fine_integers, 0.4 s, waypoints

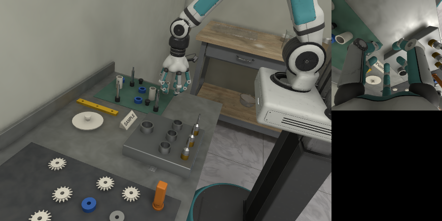R 486 11 154, -4 -1 -100, 7 100 -1, 53, tips 0 -34 147, 33 -10 147, 20 28 147, -20 28 147, -33 -11 147. Base. Camera 329 923 638, 15 -82 -54, -95 -27 15
48570,1116,15406,-1043,-30989,125,5290,0,-3442,14698,3259,-1048,14653,2046,2801,14687,-2004,2778,14677,-3262,-1080,14651,0,0,0

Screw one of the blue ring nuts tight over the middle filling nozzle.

54871,-4336,14591,3530,-30983,2,5305,0,-3453,14697,3242,-1106,14653,2063,2807,14682,-2004,2796,14672,-3257,-1105,14646,-3,-1,0
